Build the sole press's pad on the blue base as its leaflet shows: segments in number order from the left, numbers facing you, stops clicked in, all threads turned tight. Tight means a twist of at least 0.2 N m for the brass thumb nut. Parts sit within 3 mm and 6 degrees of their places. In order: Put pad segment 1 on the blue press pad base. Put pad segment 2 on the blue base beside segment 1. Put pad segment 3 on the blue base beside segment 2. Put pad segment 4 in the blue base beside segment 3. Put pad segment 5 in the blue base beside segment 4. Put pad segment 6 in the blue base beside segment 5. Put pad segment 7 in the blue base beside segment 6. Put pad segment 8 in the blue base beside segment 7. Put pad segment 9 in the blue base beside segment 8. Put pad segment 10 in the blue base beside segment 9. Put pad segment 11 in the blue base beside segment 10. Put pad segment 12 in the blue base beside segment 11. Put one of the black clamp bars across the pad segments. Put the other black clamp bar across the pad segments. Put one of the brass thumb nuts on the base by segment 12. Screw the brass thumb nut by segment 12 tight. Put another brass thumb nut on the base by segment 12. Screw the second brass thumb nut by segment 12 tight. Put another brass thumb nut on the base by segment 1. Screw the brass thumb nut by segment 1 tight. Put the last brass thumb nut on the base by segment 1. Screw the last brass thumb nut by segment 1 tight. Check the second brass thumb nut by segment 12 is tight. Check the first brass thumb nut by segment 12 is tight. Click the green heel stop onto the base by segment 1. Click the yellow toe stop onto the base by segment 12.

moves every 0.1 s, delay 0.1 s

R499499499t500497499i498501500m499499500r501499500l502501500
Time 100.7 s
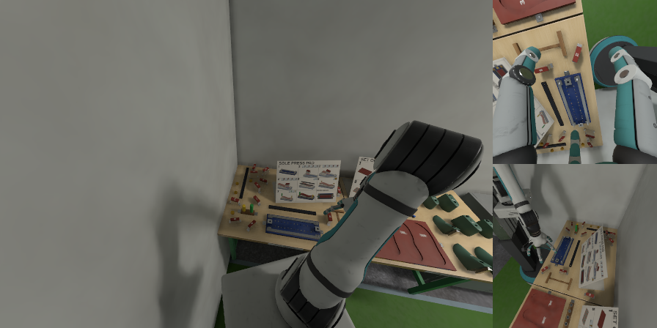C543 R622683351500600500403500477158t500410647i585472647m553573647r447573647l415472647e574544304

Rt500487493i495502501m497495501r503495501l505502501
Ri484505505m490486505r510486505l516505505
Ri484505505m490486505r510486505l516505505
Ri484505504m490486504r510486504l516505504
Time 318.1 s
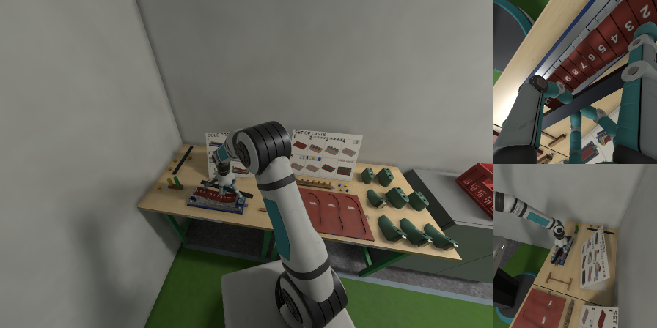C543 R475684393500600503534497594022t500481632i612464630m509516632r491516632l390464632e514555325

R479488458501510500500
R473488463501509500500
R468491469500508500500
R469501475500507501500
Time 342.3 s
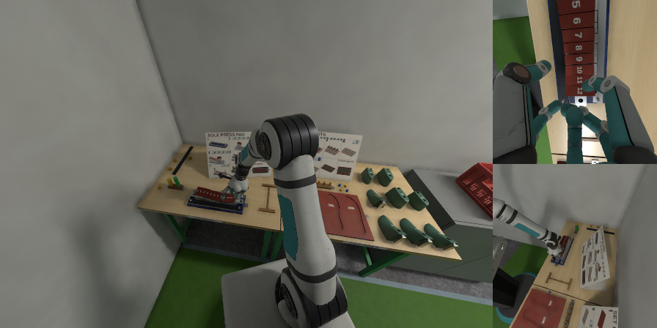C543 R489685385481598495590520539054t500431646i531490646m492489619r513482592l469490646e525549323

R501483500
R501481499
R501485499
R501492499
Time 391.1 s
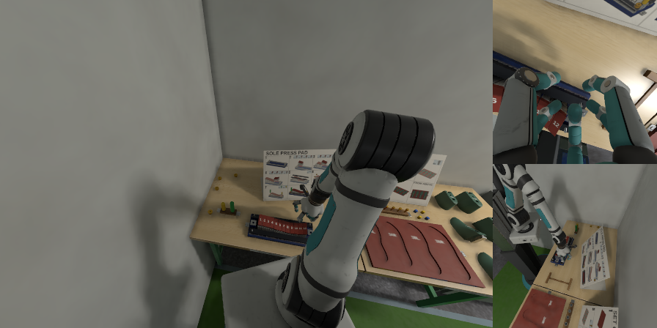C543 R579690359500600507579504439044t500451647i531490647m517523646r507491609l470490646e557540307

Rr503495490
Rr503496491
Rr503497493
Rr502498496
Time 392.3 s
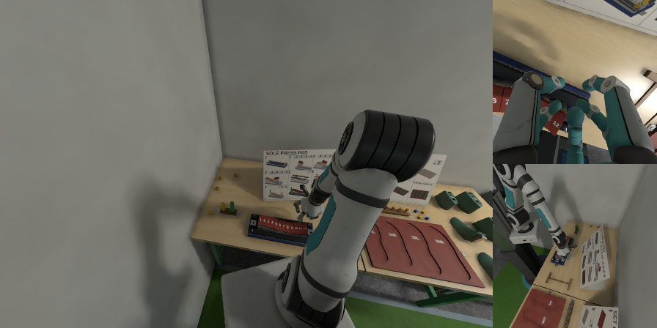C543 R579690359500600507579504439029t500461647i531490647m504506638r512483593l470490646e557540307

Rm493490489
Rm494491489
Rm494492488
Rm494492488
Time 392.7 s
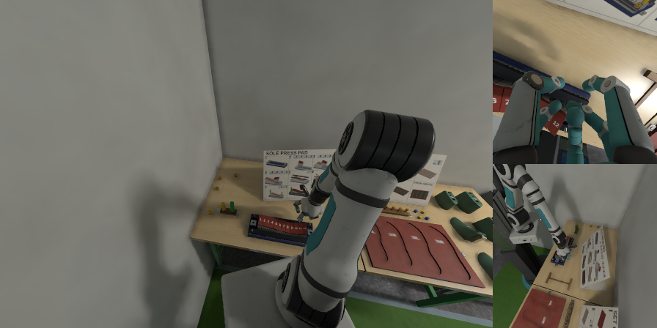C543 R579690359500600507579504439029t500461647i531490647m496494626r512483593l470490646e557540307

Rm495494490
R498500500
R489500505500499501500
R476499511501498502500
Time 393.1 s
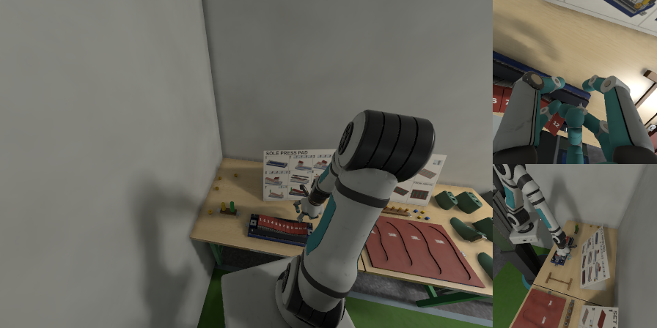C543 R578690359500600507579504439035t500461647i531490647m491488617r513482591l470490646e557540307

R461499518501497504500
R450499522501495505500
R445500525501494507500
R443500526501494508500
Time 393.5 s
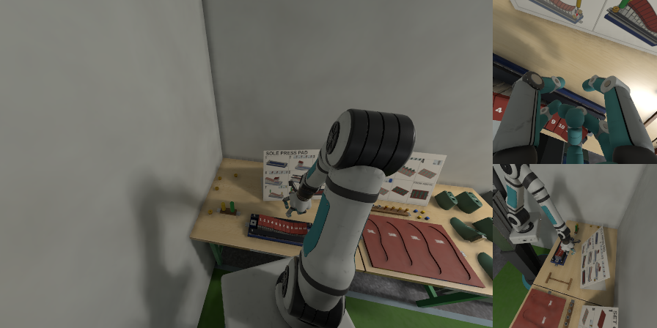C543 R562690366495600507581508443035t500461647i531490647m491488617r513482591l470490646e552541310

R443499526502493509500
R443499526502492509500
R443499526502492510500
R443499526503492511500
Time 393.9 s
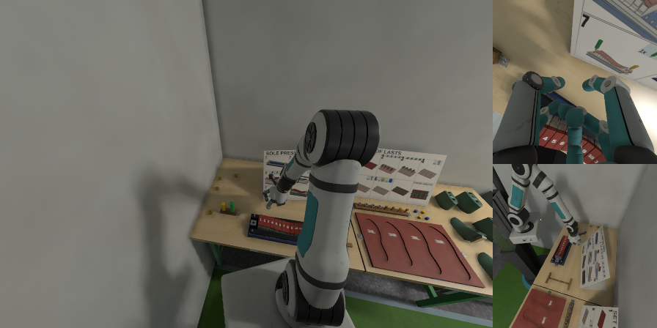C543 R537690378483598508586518452035t500461647i531490647m491488617r513482591l470490646e545543317

R444499526504492511500
R444499526504492510500
R444499526504493510500
R443499527504493510500
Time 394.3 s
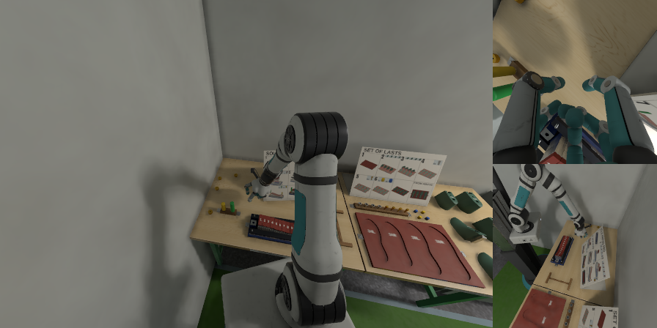C543 R511690389469595509587532463035t500461647i531490647m491488617r513482591l470490646e537548324

R443499527504493510500
R443499526505493510500
R444499527505494509500
R445499526504495508500
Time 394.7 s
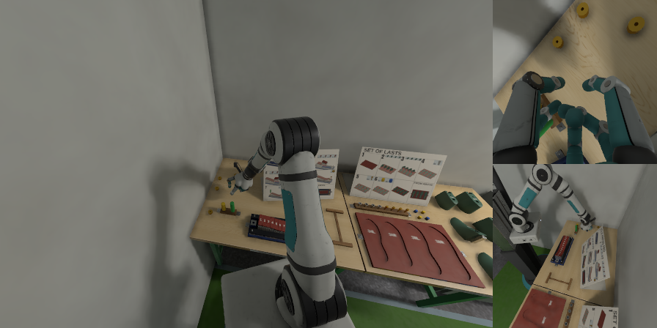C543 R486690401455589510585546474035t500461647i531490647m491488617r513482591l470490646e529556331

R449502524503496507500
R457506520503497506500
R472510513503498504500
R486511507502498503500
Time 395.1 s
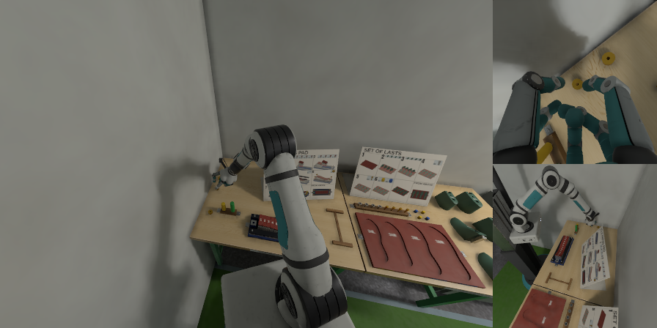C543 R463692411447584510582554482035t500461647i531490647m491488617r513482591l470490646e520565338

R495507503
hold
hold
hold
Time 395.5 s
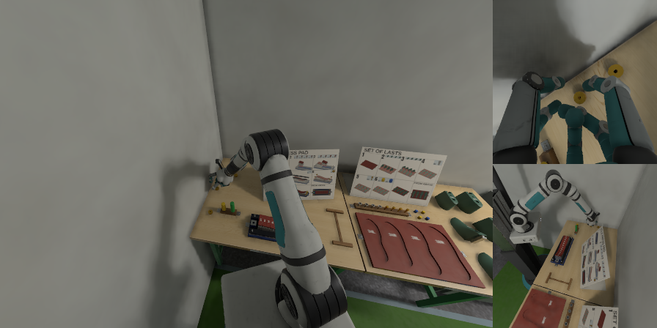C543 R459695413445583510581556484035t500461647i531490647m491488617r513482591l470490646e518569340

R501499500
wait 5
R502498500
hold
hold
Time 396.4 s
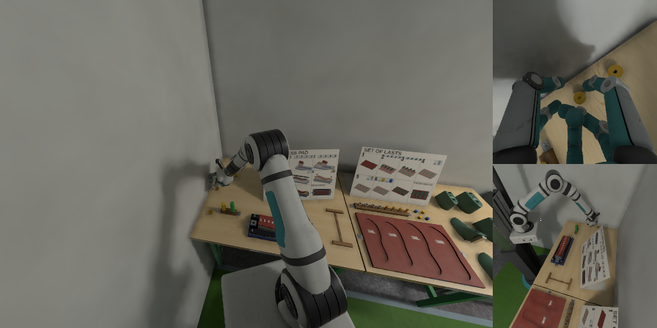C543 R459695414445583511581556484035t500461647i531490647m491488617r513482591l470490646e518569341

hold
R503511497
R505522496
R504523497
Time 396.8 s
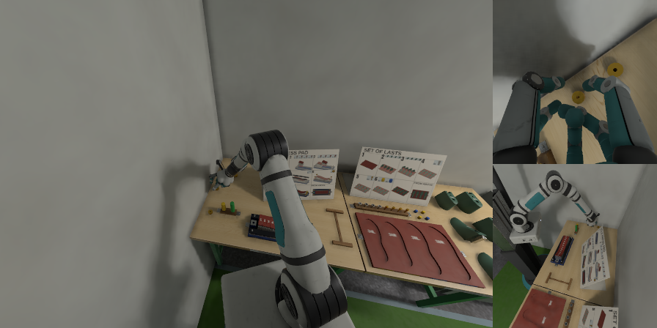C543 R460698413445583510581556484035t500461647i531490647m491488617r513482591l470490646e518570341

R502517499
R502509499
hold
hold
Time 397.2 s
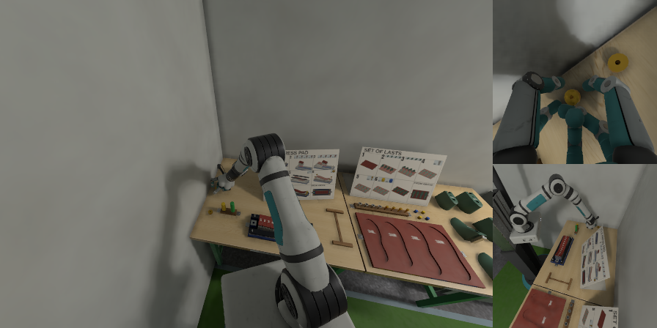C543 R460705413445583511581556484035t500461647i531490647m491488617r513482591l470490646e517575344

hold
Ri492502500l507502501
Ri493502501
Ri493502501
Ri493502501l507502501
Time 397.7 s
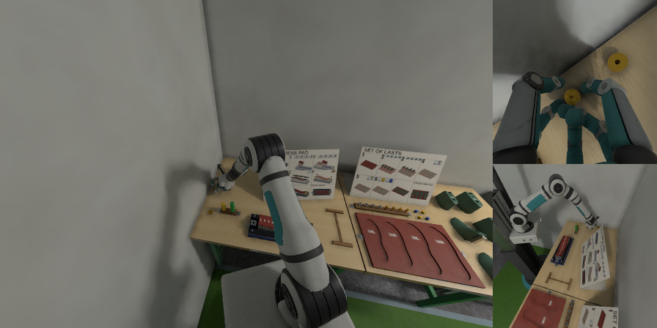C543 R460705413445583511581556484035t500461647i526492648m491488617r513482591l474492648e517575344

Ri493502500l507502500
Ri493502500l507502500
Ri493502500l507502500
Ri493503500l507503500
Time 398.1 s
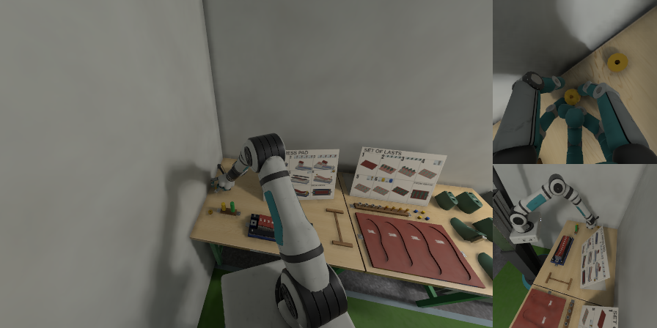C543 R460705413445583511581556484035t500461647i520493649m491488617r513482591l480493648e517575344

hold
Ri493503499l507503499
Ri491503498l509503498
Rl509503497
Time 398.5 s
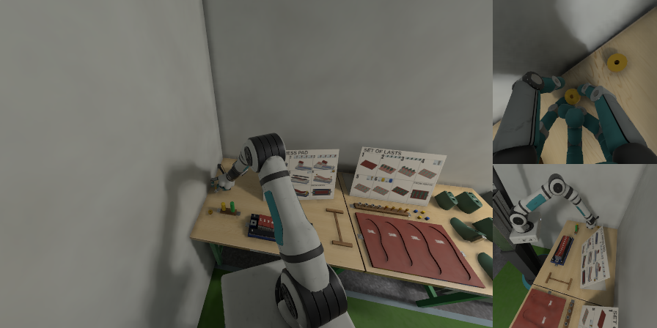C543 R460704413444582511581557484035t500461647i519494651m491488617r513482591l481494651e517575344

hold
R503496499
R508491498
R520490496l509501497
R533492494i491500497
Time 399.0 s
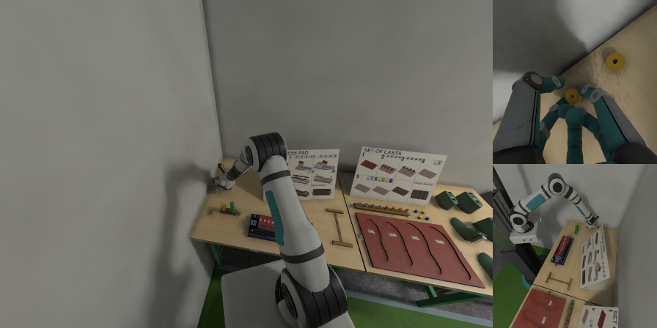C543 R462703412445583511581556484035t500461647i519496652m491488617r513482591l481496651e518573343

R535497494l509501497
R530501495
R519505496
R510508498
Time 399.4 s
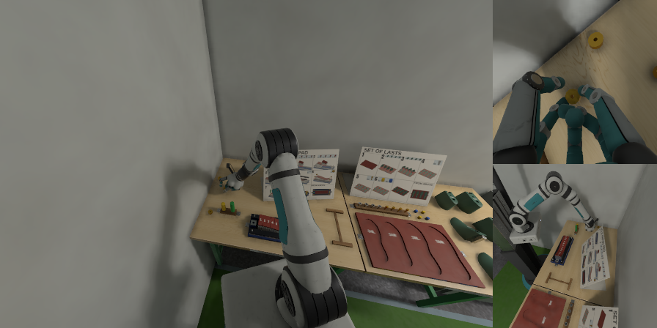C543 R475702410444582511581557484035t500461647i519496652m491488617r513482591l481496652e525569343

R504508499
R501505499
hold
R500503499
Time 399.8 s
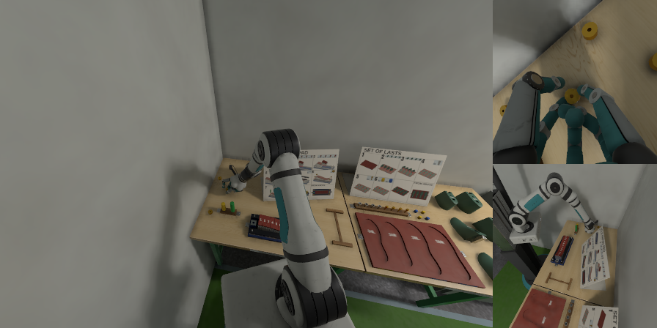C543 R477704410444582511581557484035t500461647i519495652m491488617r513482591l482495652e526571344

hold
Rl509503496
Ri507498500l493498500
hold
Rl493498500
Ri507499500l493499500
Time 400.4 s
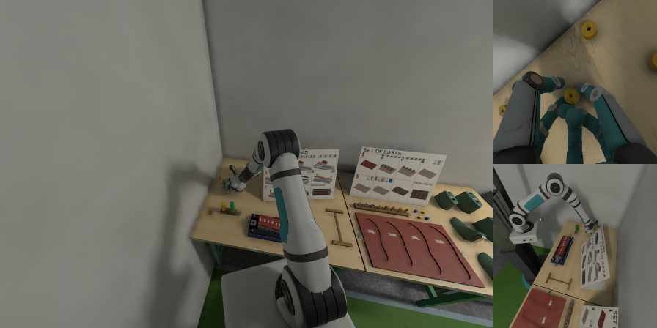C543 R477704410444582511581557484035t500461647i520493651m491488617r513482591l480493651e526571344

Ri508500500l493499500
Ri508501500l492500499
Ri508502499l492501500
Ri510502500l490501500
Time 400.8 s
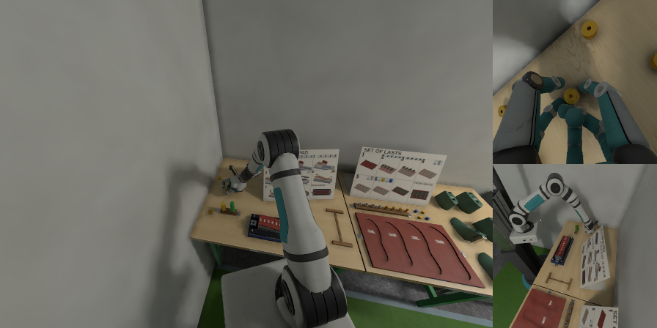C543 R477705410444582511581557484035t500461647i526491650m491488617r513482591l474491650e526571344

Ri511501501l492500502
hold
hold
R500490500500501500500
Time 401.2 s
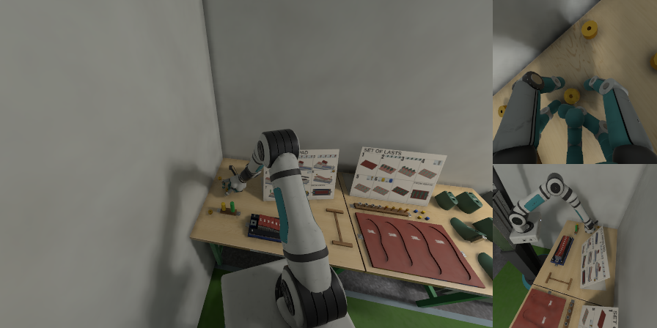C543 R477705410444582511581557484035t500461647i534492650m491488617r513482591l466491651e526571344

R498481502500502499500
R493478508500505499500i492498499l506499498
R487481517500509499500i493498497l504498498
R486488520500510500500i495498497l502498498
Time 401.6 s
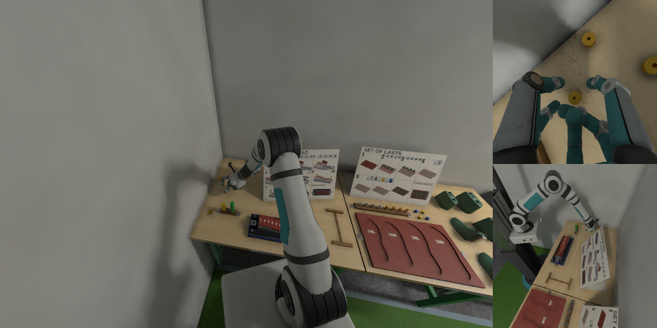C543 R476699412446583513581556481035t500461647i536492651m491488617r513482591l465491651e526567341

R492495512500506500500l500499498
R498499503500502500500i500500498l500500498
Ri500500499l501500498
hold
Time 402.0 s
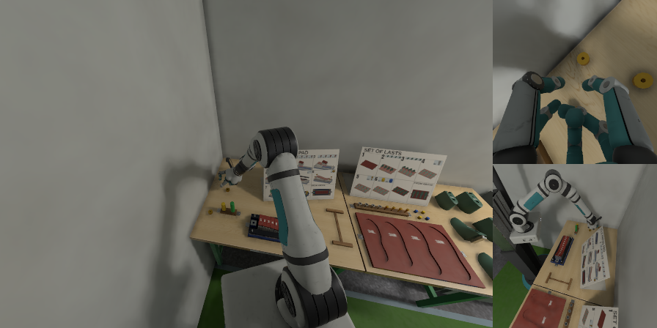C543 R472696418448583518579555473035t500461647i531490648m491488617r513482591l468490648e523568341

R501497500
R500490501
R497485504500502500500
R490487514500506500500
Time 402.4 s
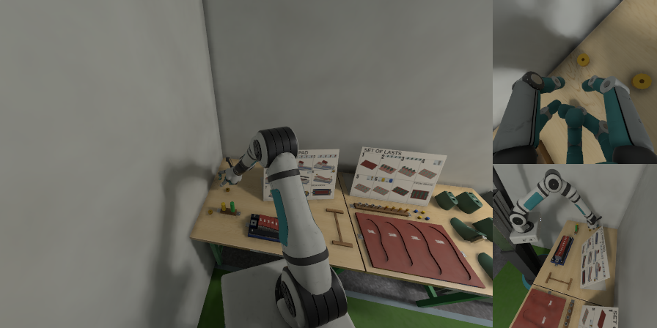C543 R472694418448583518579555473035t500461647i531490647m491488617r513482591l469490647e524567340

R484493523500510500500
R479500528500514501500
R480503528501515501500
R486508519501511501500
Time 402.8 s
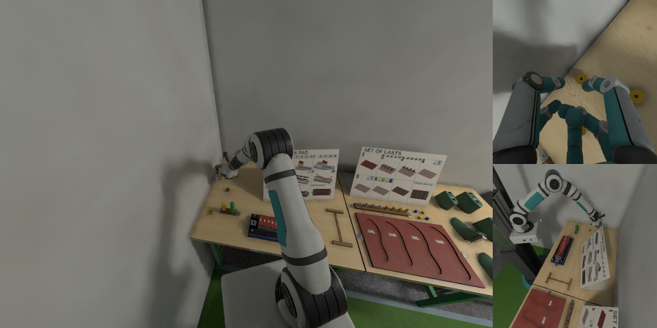C543 R465691428450583525574555462035t500461647i531490647m491488617r513482591l469490647e520569341

R493509510501506501500
R498505504
R501501500501501500500
R501499499
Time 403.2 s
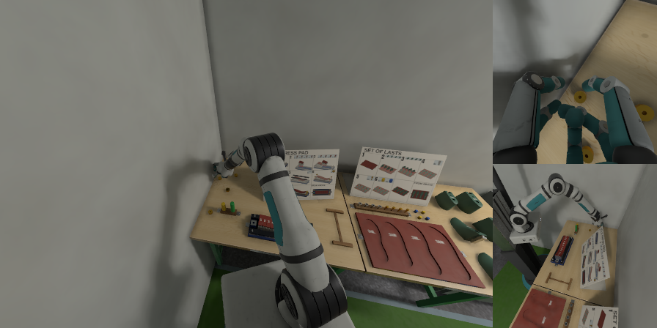C543 R461695434453583531569556455035t500461647i531490647m491488617r513482591l469490647e517574343

hold
hold
hold
R503511497
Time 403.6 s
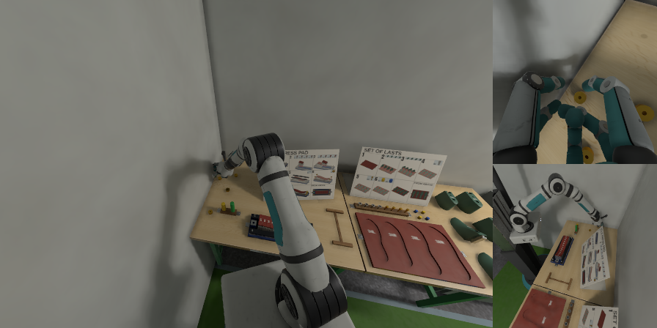C543 R461695434453583531569556454035t500461647i531490647m491488617r513482591l469490647e516574343

R504522496
R503523497
R501517499
R501509499
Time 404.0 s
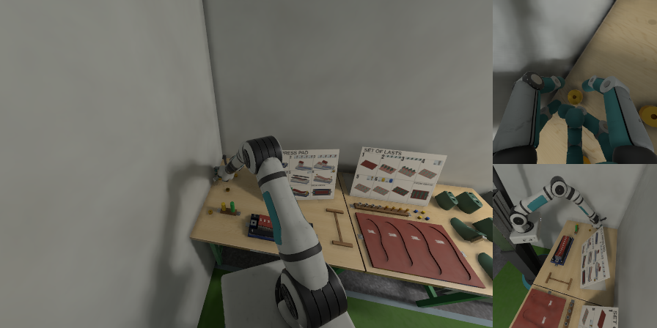C543 R461703433453583531569556454035t500461647i531490647m491488617r513482591l469490647e516578345

R501502499
hold
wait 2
Ri493502501l508503500
Rl507502501
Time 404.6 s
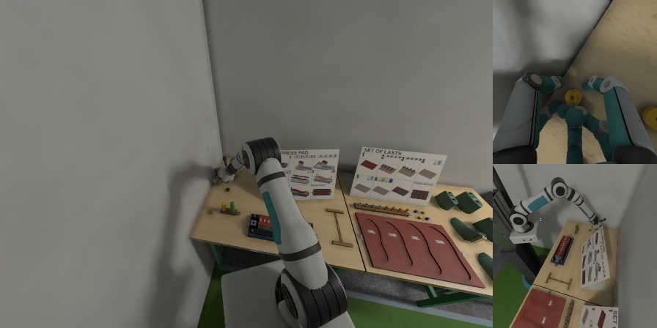C543 R461705433453583531569556454035t500461647i531490647m491488617r513482591l469490647e516580346

Ri493502501l507502501
Ri493502501l507502501
Ri493502500l507503500
Ri493502500l507503500
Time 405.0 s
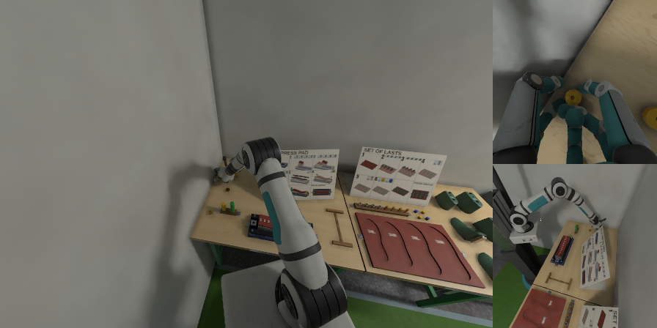C543 R461705433453582531569557455035t500461647i523492649m491488617r513482591l477492649e516580346

Ri493503500l506504500
Ri494504500l506504500
Ri494504500l506505500
Ri492505498l507506498
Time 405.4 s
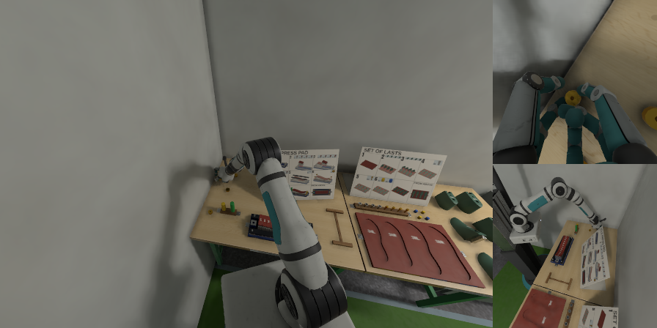C543 R461704433453582531569557455035t500461647i518494650m491488617r513482591l481494650e515580347

Ri491505497l508506497
Rl508505497
R502502499i492503497
R503497498
R505492497
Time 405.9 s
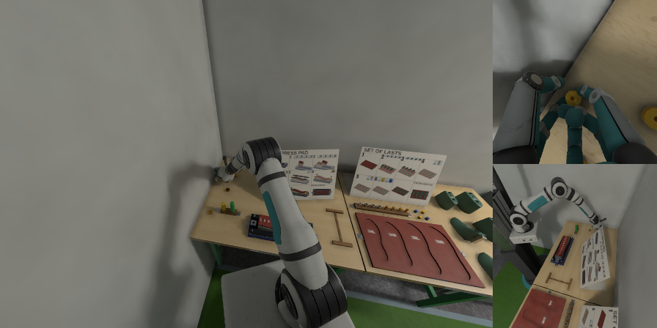C543 R461704433453582531569557455035t500461647i517496651m491488617r513482591l481495651e516580346

R514490494l508502497
R522491491i492500497l508499497
R524496490
R521501491
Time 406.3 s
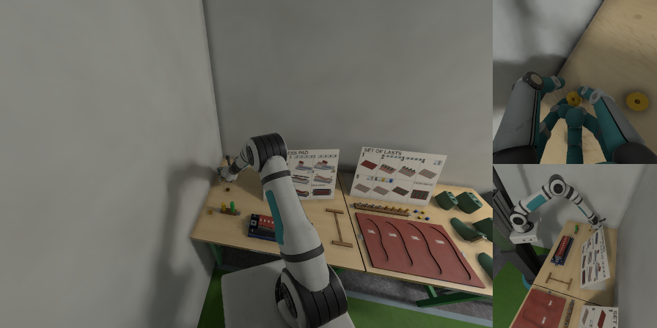C543 R468701430453582532569557454035t500461647i517497651m491488617r513482591l481497651e519575345

R513505494
R506507497
R502507498
R501505500
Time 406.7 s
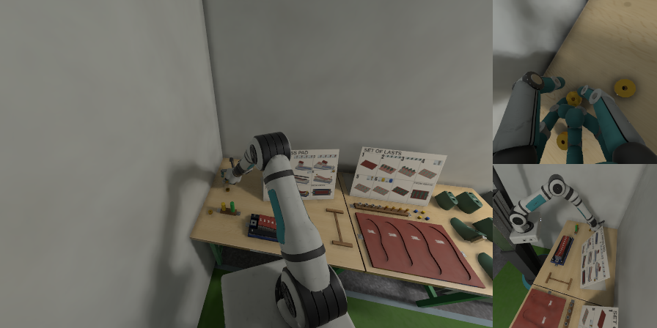C543 R472704428453583531569557454035t500461647i517497651m491488617r513482591l482496651e521574345

hold
hold
hold
Ri507497500l493497500
hold
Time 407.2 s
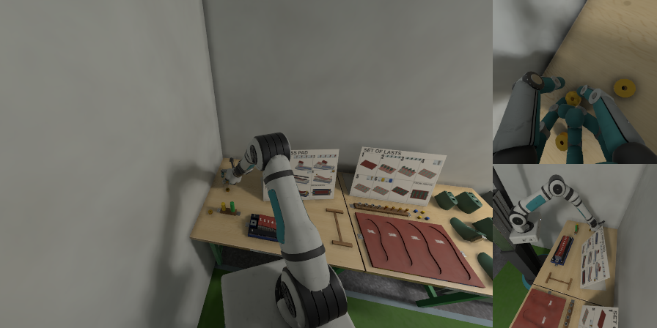C543 R472704429453582531569557455035t500461647i517496651m491488617r513482591l481496651e521575346

Rl494497500
Ri507498500l493498500
Ri507499500l493499500
Ri508500500l492500499
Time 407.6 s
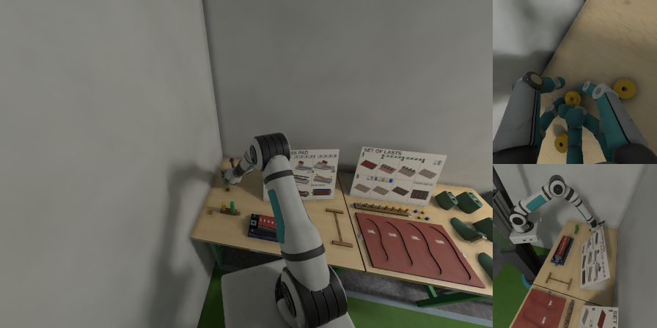C543 R472705429453582531569557454035t500461647i522493650m491488617r513482591l476492650e521575345

R501500498i509501500l490501500
Ri512501501l490501502
Ri512501502l494502503
hold
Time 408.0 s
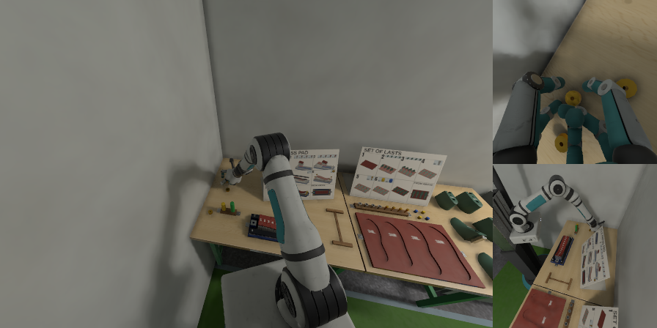C543 R472705428453582531569557455035t500461647i532492650m491488617r513482591l467492650e521575345

hold
Ri491497501l509501499
R501499500i491494501l511500499
R501489500l512500498
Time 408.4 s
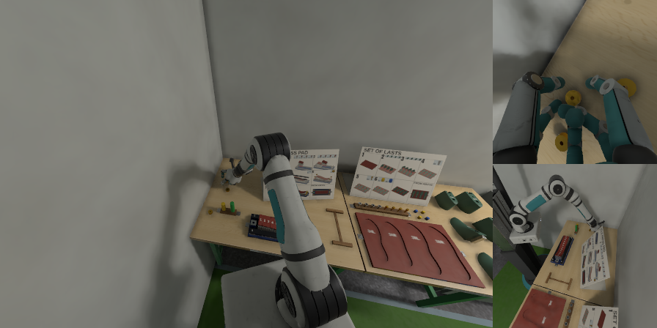C543 R472704428453582531569557454035t500461647i534491652m491488617r513482591l469491652e521575346

R501477503i496497500l510501498
R502471509500500500500l496499499
R503482508l493499500
R502494503l493499500
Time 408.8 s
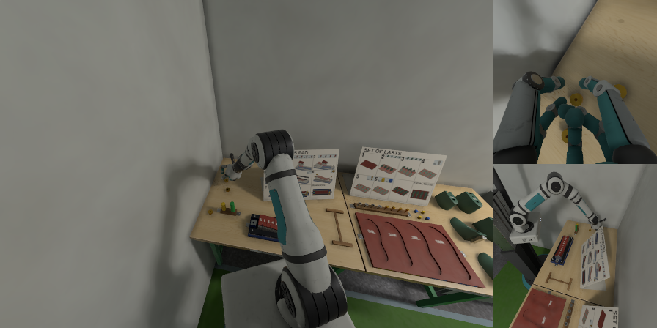C543 R473696431453582531569557455035t500461647i528486652m491488617r513482591l478492650e522571343

R501499500l493499499
Rl493498499
Rl494498499
R501494499l498499498
